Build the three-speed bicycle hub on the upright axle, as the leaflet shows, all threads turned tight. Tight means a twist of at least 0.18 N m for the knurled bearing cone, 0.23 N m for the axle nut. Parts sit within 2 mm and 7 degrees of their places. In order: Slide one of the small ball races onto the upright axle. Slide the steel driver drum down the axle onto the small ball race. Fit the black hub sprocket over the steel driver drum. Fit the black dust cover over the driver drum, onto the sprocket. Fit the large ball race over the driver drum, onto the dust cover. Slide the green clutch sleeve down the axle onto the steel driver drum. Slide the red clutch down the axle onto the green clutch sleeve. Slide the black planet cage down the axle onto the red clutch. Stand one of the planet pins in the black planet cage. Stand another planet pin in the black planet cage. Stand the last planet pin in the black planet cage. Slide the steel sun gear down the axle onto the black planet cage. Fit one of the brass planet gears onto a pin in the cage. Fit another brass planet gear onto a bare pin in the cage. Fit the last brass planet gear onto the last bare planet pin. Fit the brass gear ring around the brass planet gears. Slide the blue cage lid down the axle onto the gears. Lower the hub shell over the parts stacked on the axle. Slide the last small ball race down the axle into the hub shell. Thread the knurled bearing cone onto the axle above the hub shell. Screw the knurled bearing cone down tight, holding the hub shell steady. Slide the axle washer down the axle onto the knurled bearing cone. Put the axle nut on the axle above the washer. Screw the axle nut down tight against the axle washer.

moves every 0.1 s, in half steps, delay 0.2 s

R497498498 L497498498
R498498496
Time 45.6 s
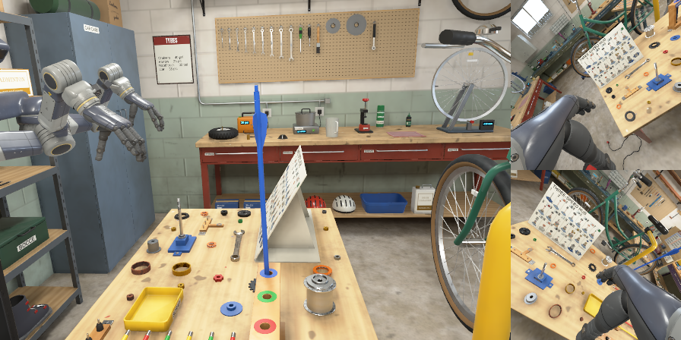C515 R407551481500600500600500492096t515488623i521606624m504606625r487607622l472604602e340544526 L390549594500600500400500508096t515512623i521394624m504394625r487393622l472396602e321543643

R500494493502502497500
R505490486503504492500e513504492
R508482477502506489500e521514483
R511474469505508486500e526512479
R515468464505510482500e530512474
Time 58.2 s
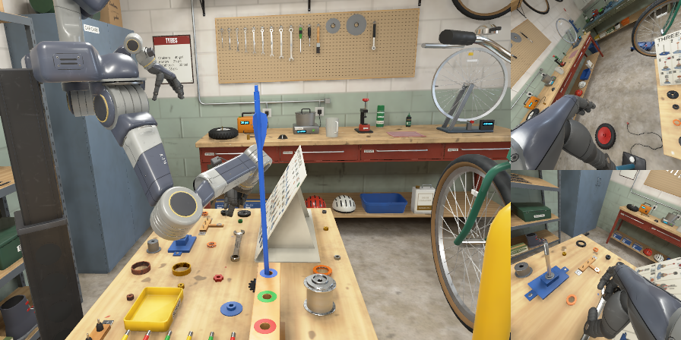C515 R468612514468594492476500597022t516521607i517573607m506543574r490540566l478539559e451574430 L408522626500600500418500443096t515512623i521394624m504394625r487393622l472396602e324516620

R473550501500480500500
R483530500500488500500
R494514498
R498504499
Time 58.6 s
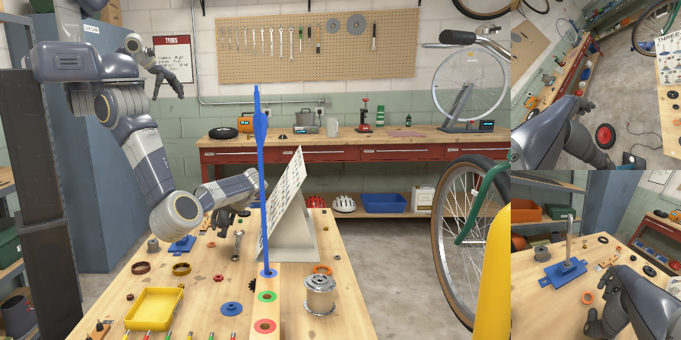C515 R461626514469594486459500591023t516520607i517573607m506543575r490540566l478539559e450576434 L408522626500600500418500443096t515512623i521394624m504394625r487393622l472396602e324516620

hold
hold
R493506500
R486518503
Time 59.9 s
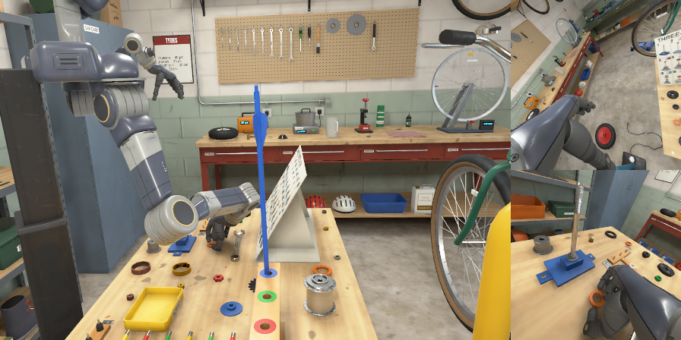C515 R457637515469594485457500590023t517520606i517573607m506543575r490540566l478539559e447580436 L408522626500600500418500443096t515512623i521394624m504394625r487393622l472396602e324516620

Ri500496500
R498502499t500504500i500496500
Ri501496500
Ri501496501
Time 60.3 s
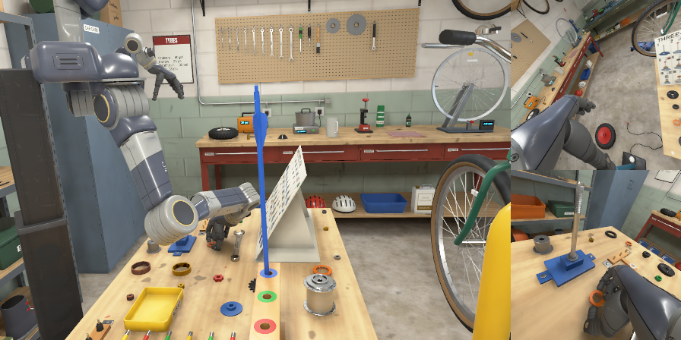C515 R457637515469594485457500590018t517523606i517569607m506543575r490540566l478539559e447580436 L408522626500600500418500443096t515512623i521394624m504394625r487393622l472396602e324516620

Ri500500501
Ri500499499m500500499r500500499
Rt500504499i500497498m500500497r500500497l500500498
Rt500505498i501494497l501500497
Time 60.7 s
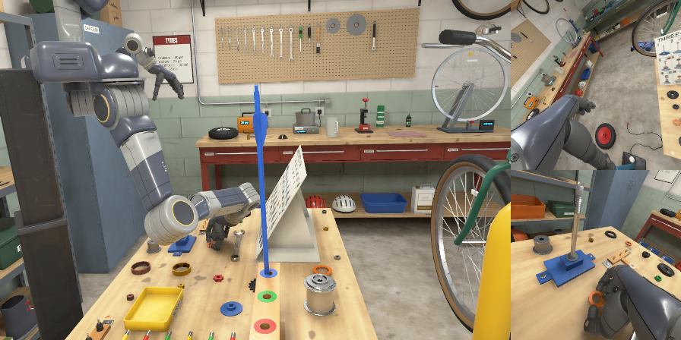C515 R457637515469594485457500590015t518525606i518566608m506543575r490540566l478539559e447580436 L408522626500600500418500443096t515512623i521394624m504394625r487393622l472396602e324516620

Rm500500497r500500497
Rt500506499i501492498m500500497r500500497l501501498
Rm500500497r500500497l501501498
Rm500500497r500500497l500500498
Rm500500497r500500497l500500498
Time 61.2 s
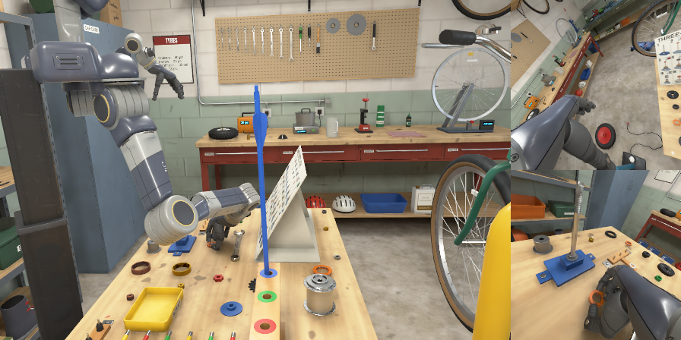C515 R457637515469594485457500590013t518526606i518566607m506543571r490540563l479540556e447580436 L408522626500600500418500443096t515512623i521394624m504394625r487393622l472396602e324516620

hold
R499492497m500500497r500501497l500501498
R498482499
R499466502501498498500t499505498i501494498m500500497l500501498e514490493
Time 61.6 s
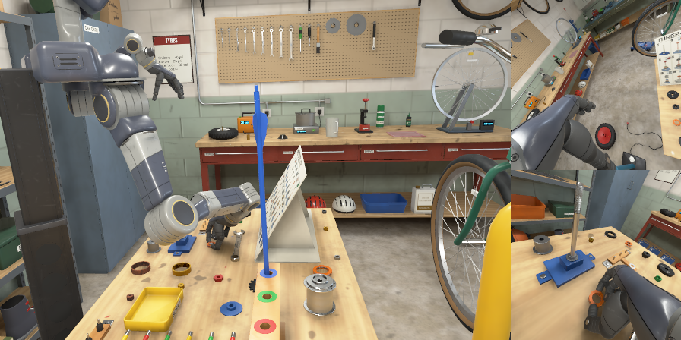C515 R457637516469594485457500590013t518526606i517566608m506543567r490540559l479540554e447580436 L408522626500600500418500443096t515512623i521394624m504394625r487393622l472396602e324516620

R498452506501496498500t499503498i501496498m500501498r500501499
R495432514500494500500t499502498m500501499r499502500
R489418519499490502500m500501501l500500501
R479410517499484502500t500501499m500500502r500501501
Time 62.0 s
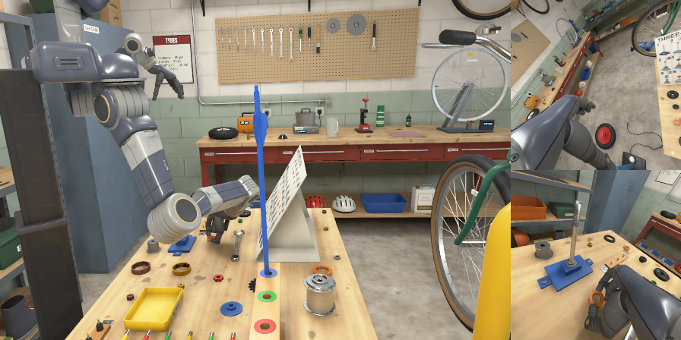C515 R457630516470594485456500590013t517526607i517566608m506544564r490541557l478541552e450578435 L408522626500600500418500443096t515512623i521394624m504394625r487393622l472396602e324516620

R466408511500480500500t500502499e544476513
R452412506502480501500t500503499i501494498m501500500e537478513
R442422504502482501500m500501499r500500499l501500499e530484516
R442434504500486500500t500504498i501493497m500501498
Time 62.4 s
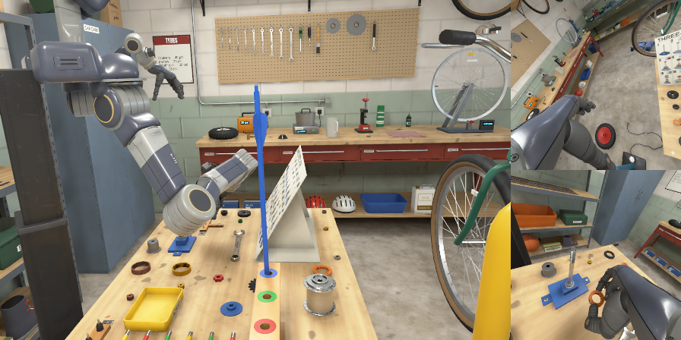C515 R451608520472594481444501583014t517526606i518566608m506544565r490542558l478541552e460573439 L408522626500600500418500443096t515512623i521394624m504394625r487393622l472396602e324516620

R448448501499488502500t500505498r499501498
R461464500499492502500
R476478500500496500500t500502498i501495498
R488490499t500501499i500496499m500499501r500500501
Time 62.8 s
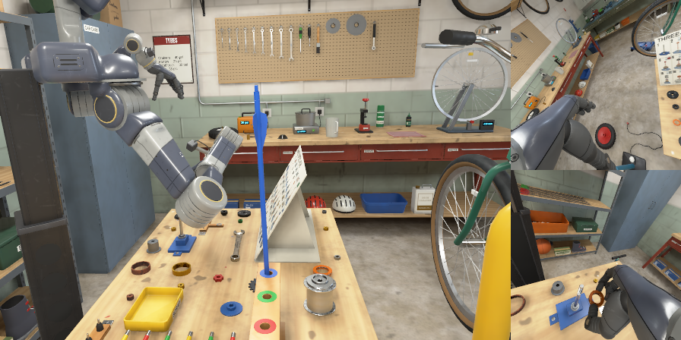C515 R440595521474594478436500577014t517526607i518566608m506545563r490543557l479541551e465571442 L408522626500600500418500443096t515512623i521394624m504394625r487393622l472396602e324516620

Rr500499501l500500501
Rm500499502r500499502
Rl500500501
hold
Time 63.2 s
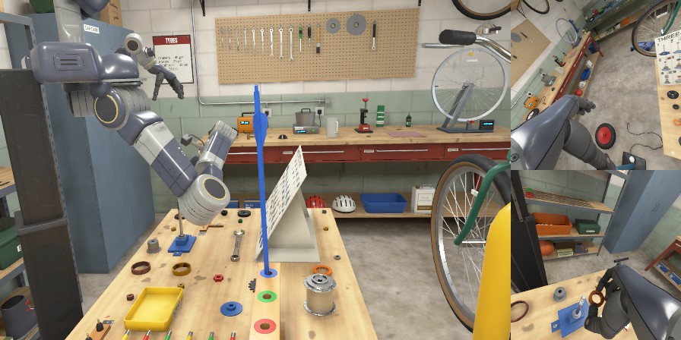C515 R437593522475594478435500576014t518526606i517566608m506544564r490542557l478541552e465571443 L408522626500600500418500443096t515512623i521394624m504394625r487393622l472396602e324516620

hold
R493500493496500499500
R486502485491500499500
R481504482487500498500
R479508481485500497500
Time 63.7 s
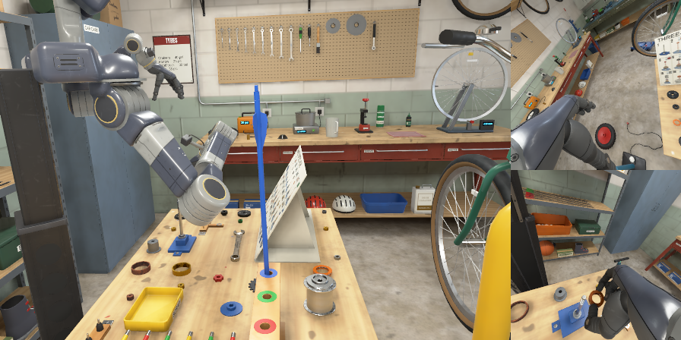C515 R436593521475594475435502576014t518526606i517566608m506544565r490542558l478541553e465570443 L408522626500600500418500443096t515512623i521394624m504394625r487393622l472396602e324516620

R485518487489500498500
R493532493
R498552496
R499568497e477512487
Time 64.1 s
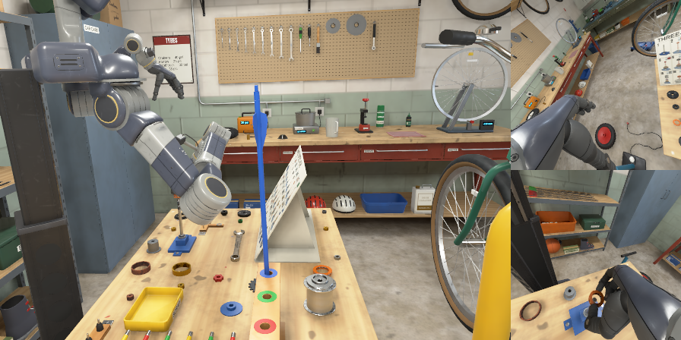C515 R433595518476592468435510575014t518526606i517566608m506544565r490542558l478541553e465570443 L408522626500600500418500443096t515512623i521394624m504394625r487393622l472396602e324516620

R499578497t500502499i501496498l501499501
R499582497i501495498l501500500
R499576497t500503498i501494497m500501499r500501499
R499564497t500504498m500501498r500501498l500501499
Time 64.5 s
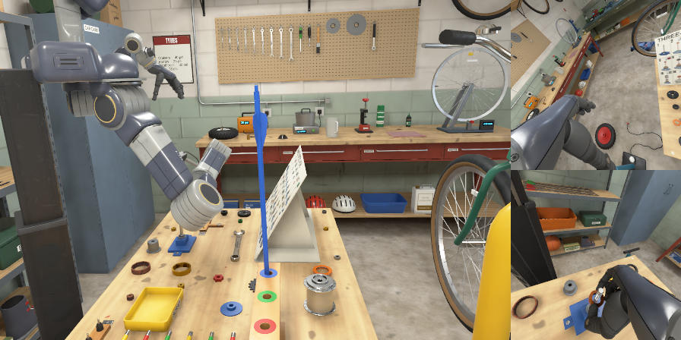C515 R433612517476591467435510575014t518526606i517566608m506544565r490542558l478541553e459575440 L408522626500600500418500443096t515512623i521394624m504394625r487393622l472396602e324516620

R499546497t500505498i501493497l500501498
R499530497
R498514499m500500499r500500499
R498506499t500502499i501495498
